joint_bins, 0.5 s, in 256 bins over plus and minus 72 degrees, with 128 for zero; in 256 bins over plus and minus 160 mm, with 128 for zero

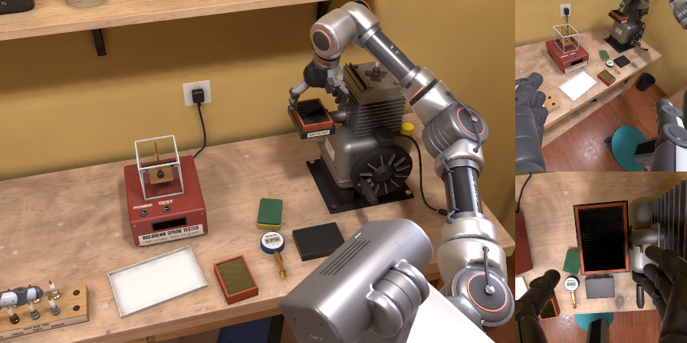R joints 104 45 -73 61 -104 105 -57, 679 -413 1232, 26 -10 -96, -34 -94 0, 100, tips 0 -59 145, 23 58 147, 0 58 147, -23 58 147. L joints 61 69 -11 92 -55 95 -112, 454 378 1364, 34 -81 -48, -87 -46 16, 126, tips 0 76 145, 23 -74 147, 0 -74 147, -23 -74 147. Torso joints 713. Base. Camera -160 318 2012, 62 -41 -68, -56 -83 -1

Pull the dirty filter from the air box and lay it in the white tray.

128 119 126 105 130 134 116 182 128 131 128 128 126 129 128 126 129 128 126 129 128 128 128 128 128 128 128 255 128 128 128 128 128 128 128 128 128 128 128 128 128 128 128 128
